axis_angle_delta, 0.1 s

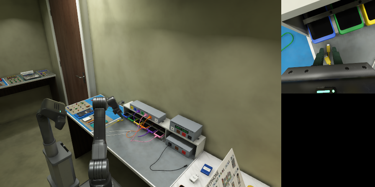R 605 431 51, 39 -10 -91, -25 -97 0, 24. Base. Camera -330 -733 1013, 65 63 -43, 70 -72 1

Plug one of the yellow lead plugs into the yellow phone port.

position: 0.2 0.0 -0.9; rotation: -0.11 0.11 -0.99 0.5
base: 0.0 0.0 0.0
